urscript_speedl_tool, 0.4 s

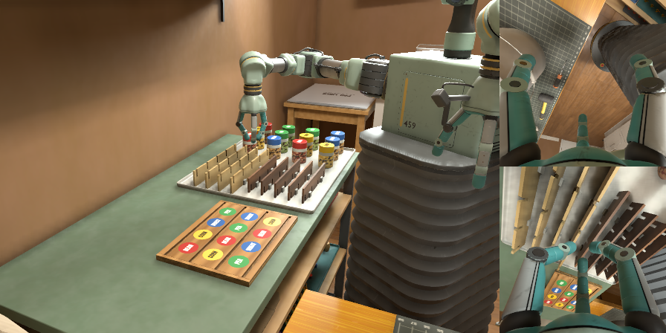R 10 441 1366, 1 100 0, 91 0 -42, 24, tips 0 -20 146, 17 10 147, -17 10 147. L 399 266 678, 0 100 0, -53 0 85, 142, tips 0 82 147, 71 -41 147, -71 -41 147. Base. Camera 594, 0 37 93, 100 0 0

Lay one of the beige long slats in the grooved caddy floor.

speedl(in_tool([0.002, -0.002, 0.115, 0.00, 0.00, 0.00]), a=5) # right
rq_move(212) # right
set_thumb([0.000, 0.000, 0.000]) # right
set_index([0.000, 0.000, 0.000]) # right
set_middle([0.000, 0.000, 0.000]) # right
speedl(in_tool([0.000, 0.001, 0.000, 0.00, 0.00, 0.00]), a=5) # left
rq_move(0) # left
set_thumb([0.000, 0.000, 0.000]) # left
set_index([0.000, 0.000, 0.000]) # left
set_middle([0.000, 0.000, 0.000]) # left
set_base([0.000, 0.000, 0.000])
